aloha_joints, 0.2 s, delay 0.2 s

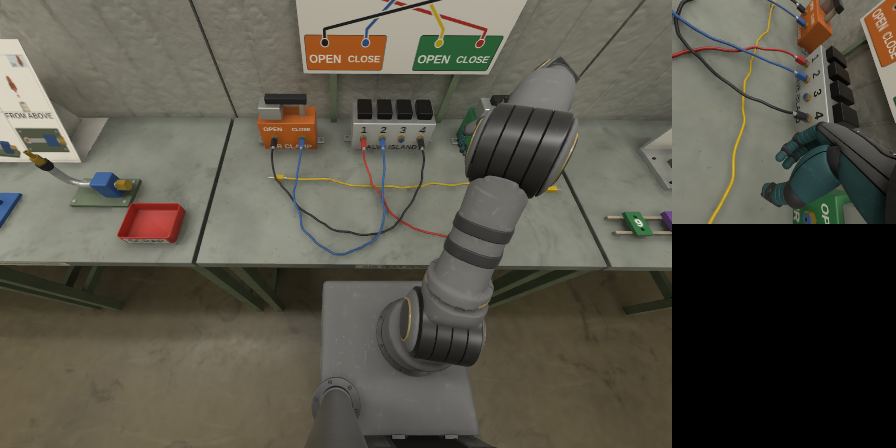R joints 9 30 -29 85 37 66 -102, 482 -193 103, -11 -29 -95, 59 75 -30, 28, tips 12 19 105, 17 60 105, 4 60 105. Torso joints 504. Base. Head 0 62. Camera 4 158 617, 47 0 -88, 0 -100 0
[0.151, 0.530, -0.502, 1.478, 0.637, 1.157, -1.779, 0.35, 0.012, 0.019, 0.105, 0.017, 0.060, 0.105, 0.004, 0.060, 0.105, 0.504, 0.000, 0.000, 0.000, 0.001, 1.083]

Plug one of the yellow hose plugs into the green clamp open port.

[0.287, 0.573, -0.567, 1.457, 0.746, 1.046, -1.696, 0.35, 0.012, 0.019, 0.105, 0.017, 0.060, 0.105, 0.004, 0.060, 0.105, 0.505, 0.000, 0.000, 0.000, 0.000, 1.082]
